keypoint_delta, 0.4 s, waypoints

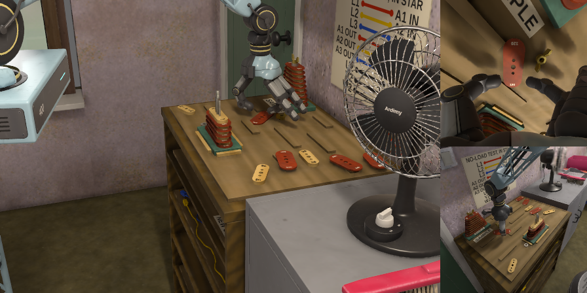R 112 601 1539, 1 100 -2, 88 -2 -48, 46, tips 0 -35 158, 30 125 157, 0 34 160, -30 123 158. Camera 642, -1 42 91, 100 1 0

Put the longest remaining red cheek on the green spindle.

R500527499496501505504501501t500500500i500500500m500499500r500501499
